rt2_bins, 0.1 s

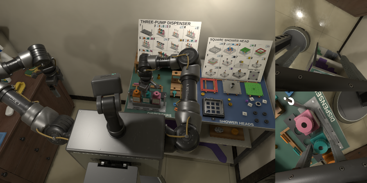R 498 -66 993, 0 0 -100, -93 37 0, 46. L 380 420 1166, 0 0 -100, 99 16 0, 110. Base. Camera -260 -150 2057, 58 11 -81, 11 -99 -6

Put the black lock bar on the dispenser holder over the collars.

0 128 128 132 128 128 128 147 128 128 128 128 128 128 0 128 128 128
